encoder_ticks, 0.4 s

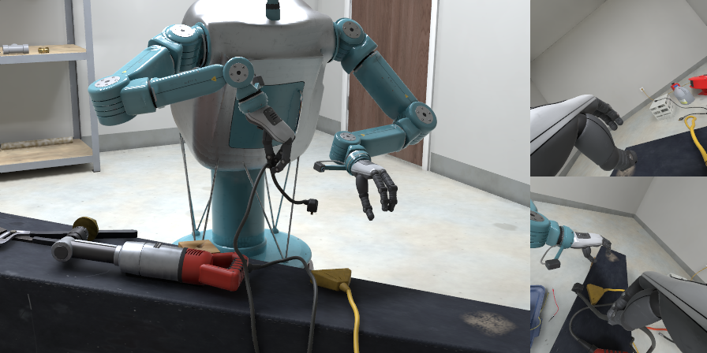R joints 89 53 -61 125 72 -79 40, 525 -150 677, -29 5 -96, 83 51 -23, 0, tips 13 39 125, 20 41 122, 3 53 127. L joints 65 30 -81 112 -29 -76 94, 623 66 566, 56 -11 -82, -83 -6 -56, 50, tips 15 -15 124, 21 -79 126, 4 -79 125. Torso joints 15. Camera 1962 -900 1101, -86 43 -27, 45 89 0
3059,2646,1352,3471,2873,1151,2503,0,13,39,125,20,41,122,3,53,127,2789,2388,1124,3325,1714,1182,3114,50,15,-15,124,21,-79,126,4,-79,125,15

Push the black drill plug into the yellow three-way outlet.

3107,2531,1327,3465,2773,1078,2754,0,25,94,82,16,12,99,6,27,111,2790,2389,1125,3327,1715,1181,3113,50,15,-14,124,21,-79,126,4,-79,125,14
